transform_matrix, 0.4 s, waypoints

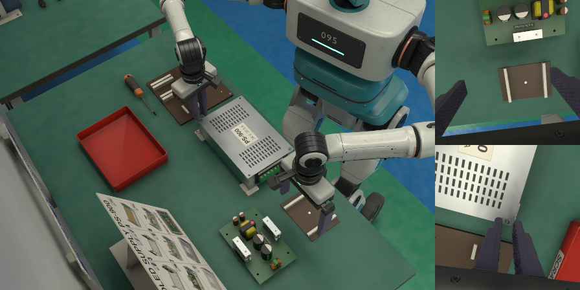R 415 -250 104, 0 0 -100, 99 -13 0, 16. L 519 192 168, 0 0 -100, -25 -97 0, 128. Base. Camera 1035 475 1267, -40 -43 -81, -65 75 -8
right matrix: 0.132 0.991 -0.004 0.415 0.991 -0.132 0.002 -0.250 0.001 -0.004 -1.000 0.104; gripper: 0.016
left matrix: 0.967 -0.255 0.000 0.519 -0.255 -0.967 -0.003 0.192 0.001 0.003 -1.000 0.168; gripper: 0.128
base: 0.000 0.000 0.000

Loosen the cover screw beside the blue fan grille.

right matrix: 0.129 0.992 -0.004 0.414 0.992 -0.129 0.002 -0.251 0.001 -0.004 -1.000 0.081
left matrix: 0.967 -0.255 0.000 0.519 -0.255 -0.967 -0.003 0.191 0.001 0.003 -1.000 0.168
